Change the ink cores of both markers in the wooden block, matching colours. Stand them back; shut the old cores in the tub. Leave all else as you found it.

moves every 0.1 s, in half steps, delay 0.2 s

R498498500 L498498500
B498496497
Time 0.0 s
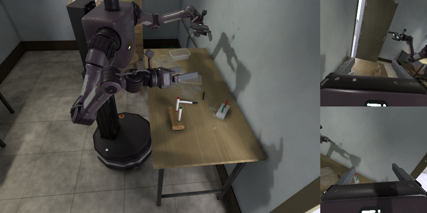C545 R530603401592507539539460417110e420654390 L566625522501507400402480498110e492638610

B494487489
B487475479
B481463470
B476454463
B473449458
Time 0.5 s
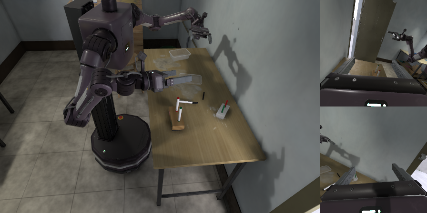C545 R518603387594508534534460415110e407654382 L561625506495507400402480503110e491638597

R496500500 B472447456
B473448458
B475453461
B479461467
B485471475
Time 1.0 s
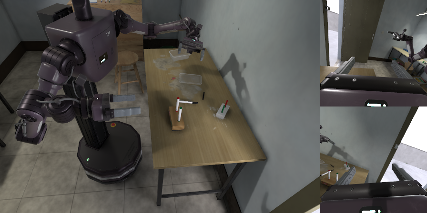C545 R477603349598507518520460410110e368654363 L538625460479507402404480519110e485638562

B491482485
hold
L505502508
hold
hold
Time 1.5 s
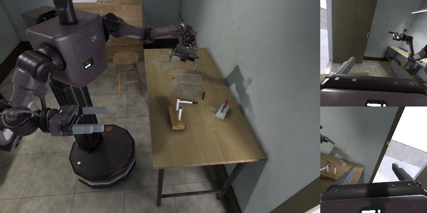C545 R464603340599507514515460410110e355654358 L531625447475507404405480524110e483637552

hold
hold
hold
hold
R513506517502496502500 L501508488504492498500
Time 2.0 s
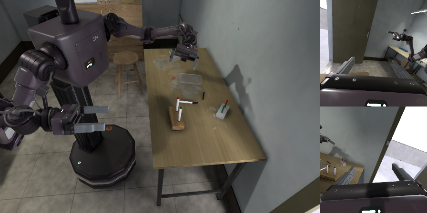C545 R463603340599507513515460410110e355654359 L530625447475507404405480524110e483638552

R528514534504490504500 L502518470508482497500
R543522547506486504500 L503526458512474497500
R554528557508484505497 L505532452514470495500
R556532562508482505500 L507538449516466495500
R556532564508482505494 L505542452516466497495
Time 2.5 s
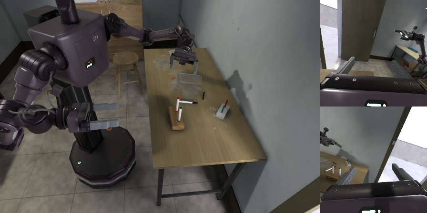C545 R475609352596510525527466410110e357653356 L532632437495517402402482502110e480643551

R558532564509482507500 L501542458514466499500
R558532564507482508490 L501544462514464499490
R556534564507482508500e542490473 L500550466514464499500
R556536564507484508493e553496478 L496550472512464497490
R557536568507484508500e559498482 L493556478512464497500
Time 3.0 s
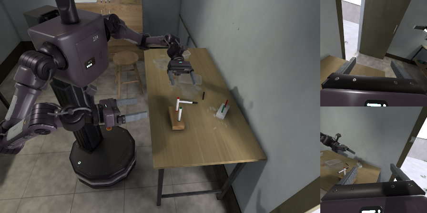C545 R490618367590514541543474413099e365649348 L533643426524529407406485470100e476650548

R557536568507484508490e567504488 L489560487510464499490
R557538568507484510500e576510495 L486566495510464499500
R557540570507484510484e578514503 L482572505508464497487
R555540571505484508500e577516511 L475580522506464496500
R551540571505486508483e575516517 L470588536506464496485
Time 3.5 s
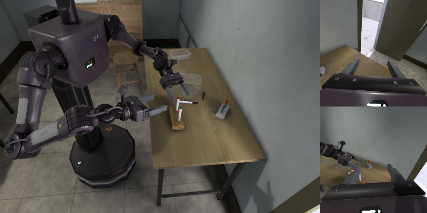C545 R506628386582518555558484420068e383651346 L530661423554537424421491439072e465660545

R549540569505488510500e570514521 L469592546506466494500
R549542567503490510487e568512524 L471590550503470492489
R551546571503488510500e570512529 L481588545503474490500
R553548577505488510496 L492584533503478492496
R555548577505488510500 L507572518502484494500
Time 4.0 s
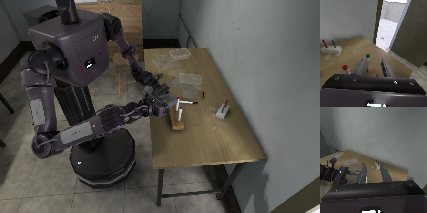C545 R520641405572522565568492427039e402655352 L523685434575536445441497419046e446665546

R549546571503488510500 L516558505502488496500
R538534554500492506500 L518540497
R522522535500496504500 L512524493
R509510517 L506510496
hold
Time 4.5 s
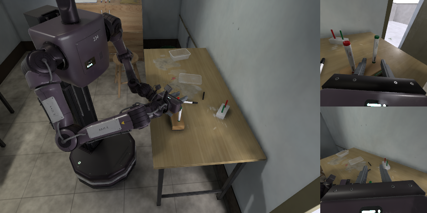C545 R533652421564526572575499433035e417655360 L527700436581535452449500414042e443669540

R498498500500500500500
hold
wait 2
L498498500
R496498500 L496496500
hold
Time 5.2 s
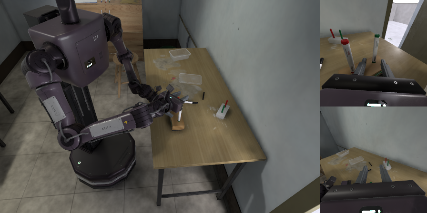C545 R533652422564526572575500434035e418655360 L527700435581535452449500414042e444669540

hold
hold
R498498500 L511502491500500500494
L523506484500500500488
L529506480
R498498500 L529508478500500498484
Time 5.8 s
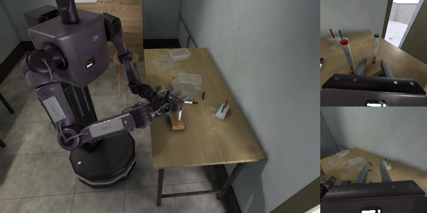C545 R533652422564526572575500434035e418655360 L529701434581535452449500414042e445670538

L525506480
L519504487
L510500493
hold
hold
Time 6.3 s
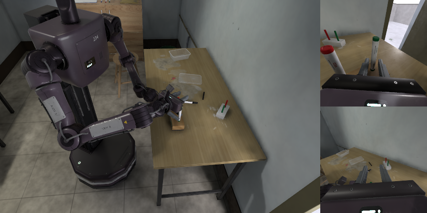C545 R533652422564526572575500434035e418655360 L536703429581534452449500414026e448672532

L498498500500500500474
L500500500
hold
hold
hold
hold
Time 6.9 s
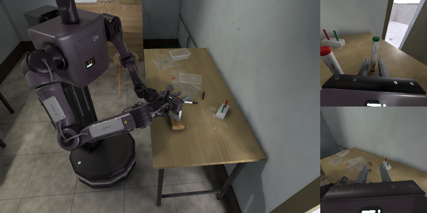C545 R533652422564526572575500434035e418655360 L536703429581534452449500414017e449672532

hold
hold
R498498504 L498474500
R501498510 L498450500
R501498514 L502432502e529486518
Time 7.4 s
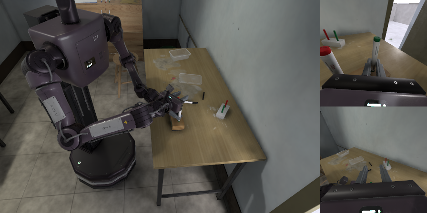C545 R533652422564526572575500434035e418655360 L536699429581534452449500414013e449672532

R503498514 L506426504500504500500
R505500516 L514422505500508500500
R503500516 L522424507500512500500
R501500514 L520438507500512500500
R501498510 L514458505500510500500
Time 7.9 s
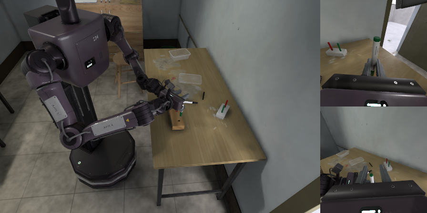C545 R534652426564526572575500434035e419655362 L539681430578534448445500417013e457667539

L508478503
R498498500 L502490500
hold
hold
hold
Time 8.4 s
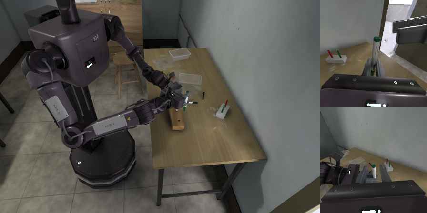C545 R535652427564526572575500434035e420655363 L542676431576535445441500419013e460664541

R505502512502500500495
R513508521502500500491
R520510525
R520510525502500498488
R518508523
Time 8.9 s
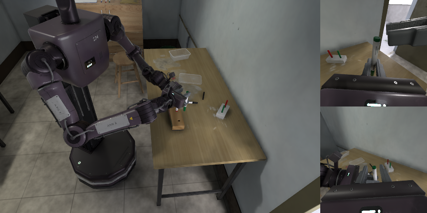C545 R538654431564525573575500434023e423655365 L542676431576535445441500419013e460664541

R513506517e517502519
R505502510
hold
hold
R498500500500500500477
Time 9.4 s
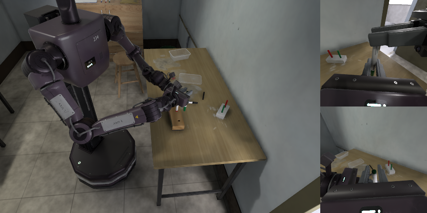C545 R541655435564524573575500434023e425656368 L542676431576534445441500419013e460664541

hold
hold
hold
hold
hold
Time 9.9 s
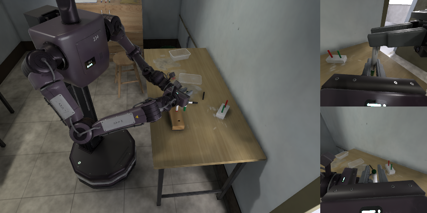C545 R541655435564524573575500434013e425656369 L542676431576534445441500419013e460664541

hold
hold
R496488500
R496480500
R496476500 L498502500500500500500
R498476500
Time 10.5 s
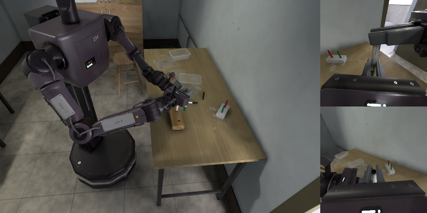C545 R541655435564525573575500434013e426655368 L542675431576534444441500419013e460664542

R498474500
R498470500
R498464498
R498460498
R498464498
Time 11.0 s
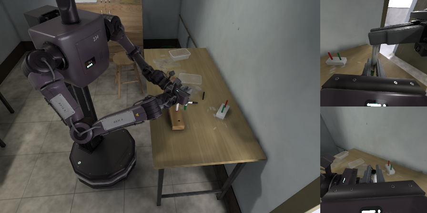C545 R541652435564526572575501434013e427654368 L542672430577531444441499419013e460664542

hold
hold
hold
hold
hold
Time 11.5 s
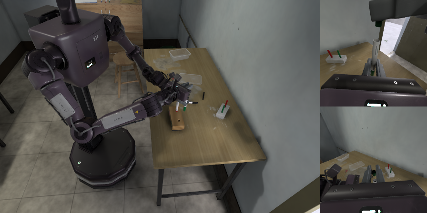C545 R541647435564524573575500434012e428653367 L542676431576534445441500419013e459664541

R496504500
R496504498
R496502498
hold
hold
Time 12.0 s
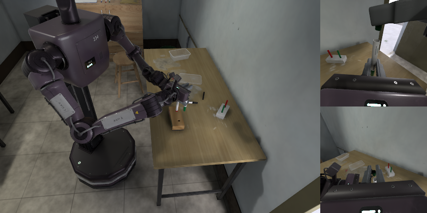C545 R541648435564524573575500434012e427654367 L542676431576534444441500419013e459664542

R492502497 L504500528494492504500
R487508493498502502500 L510502557489484509500
R483510491496502504500 L513504581483476511500e468490534
R481512489496502504500 L519506599479470511500e460488537
R479516487496504502500 L521508607479468513500e460482539
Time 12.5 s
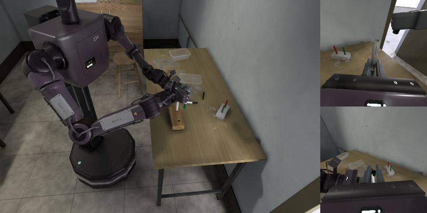C545 R539650433564527572574501433012e425654366 L544677445581534452453487413013e455662547

R479516487496504502500 L521508609477466514500
R481516485496502504500 L519508609477466512500
R481516485496502504500 L519510609477466510500
R479516487496504504500 L519510609475466510500
R479516487496504502500 L517510609475466510500e457490515
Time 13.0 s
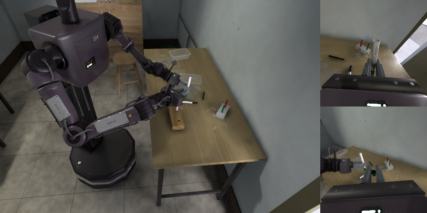C545 R534655430566532569572501431012e420656364 L551680475589535470484463409013e444656558

R479516487496502502500 L515510609476466508500
R479516485496502504500e484508497 L515510609476466506500
R479516485496504504500 L515510609474466504500
R479516487496504504500 L513512609474466504500
R479518487496502504500 L511512609474466504500
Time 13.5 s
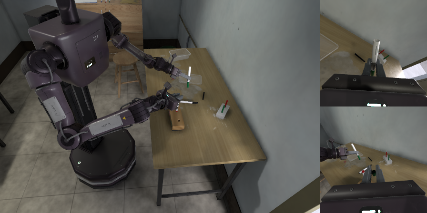C545 R529659426566536565570501429012e415658362 L555683502592536489512443419013e432653562

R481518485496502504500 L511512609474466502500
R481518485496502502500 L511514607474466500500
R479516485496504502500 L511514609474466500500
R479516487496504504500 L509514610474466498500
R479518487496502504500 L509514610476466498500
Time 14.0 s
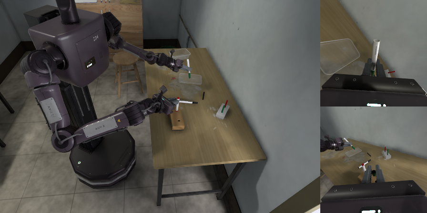C545 R524664423567541562568500427012e409659360 L559687533592538509536426444013e424655560

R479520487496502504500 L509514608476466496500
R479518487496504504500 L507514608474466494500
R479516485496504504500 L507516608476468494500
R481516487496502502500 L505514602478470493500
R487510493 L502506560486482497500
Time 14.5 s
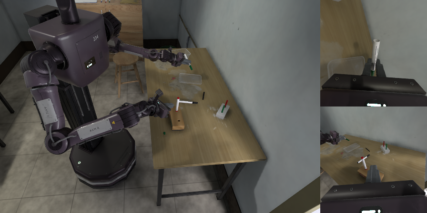C545 R519670419567546558566500424000e404659357 L562692563588538528545414477013e424659555

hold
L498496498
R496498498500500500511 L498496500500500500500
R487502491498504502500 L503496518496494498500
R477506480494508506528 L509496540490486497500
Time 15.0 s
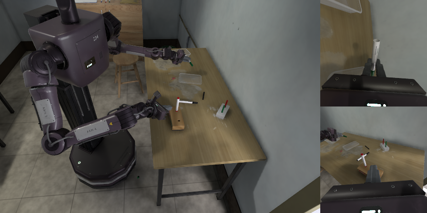C545 R517671418567547557565500424000e402659357 L563693572586539533545412487013e425660554

R464510466493512511500 L512498565486480493500
R453512455491516513540 L516500585481472491500
R447516449489518515500 L512506595479470489500
R447516449489518517519 L506510598479468489500
R447514453491518517500 L501516598479470489500
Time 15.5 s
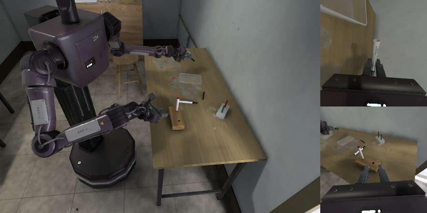C545 R508674409568557545555500417040e393656352 L566694590580539545540409509013e433663551

R449514455491518515503 L496520596481470487500
R451514457491516515500e473484486 L492524591483472487500
R455512461493514514500e479486487 L489526583485474489500
R466508468497510510500e487486491 L488520563489480493500
R477506480497506508500 L489514543494486494500
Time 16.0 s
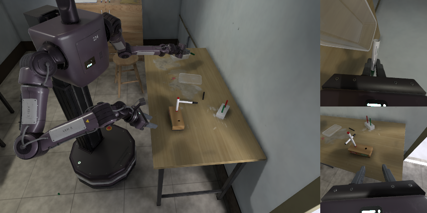C545 R495678397565570529541500409050e384651346 L566700616571540558524409534013e445664548

R485504489498504504500 L493506522496492496500
L497500508
R496500498
R498498498500500500500
hold
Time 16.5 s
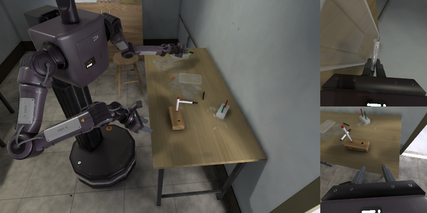C545 R491679394563573526538500408050e382649345 L565703622568541561519410539013e448664548

hold
hold
hold
R498498500
R498496500 L496496498
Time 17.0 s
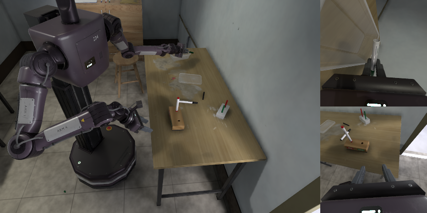C545 R492679394563573526538500408050e383649345 L565703622568541561519410539013e448664548

hold
hold
hold
R487502489498500502500 L498498500494498494500
R476506478498502504500 L498500500489494489500
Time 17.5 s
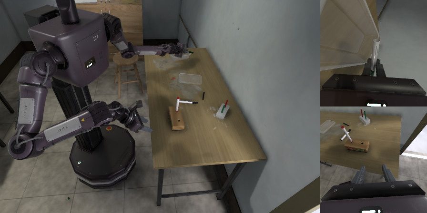C545 R492679394563573526538500408050e383649345 L565702622568541561519410538013e448664548

R466510470498502506500 L498500500485492485500
R462514466498502506500 L498502502483492483500
R462514464496504506500 L498502504483492483500
R464514464496504506500 L498502504483492483500
R464514464499502508500 L498502502483492483500
